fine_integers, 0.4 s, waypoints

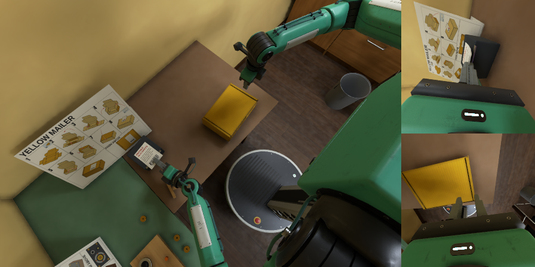R 457 -145 982, 0 0 -100, 10 -99 0, 30. L 524 362 889, 95 14 -27, -27 -4 -96, 0. Base. Camera 267 288 1694, 24 -18 -95, -72 -70 -6
45740,-14499,98150,31337,1582,23,3021,52410,36187,88908,-14826,12850,-9754,18,0,0,0

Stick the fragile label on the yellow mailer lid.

45610,-14482,98236,31334,1581,42,3020,51139,36048,91829,-15363,13371,-9397,2,-10,5,2
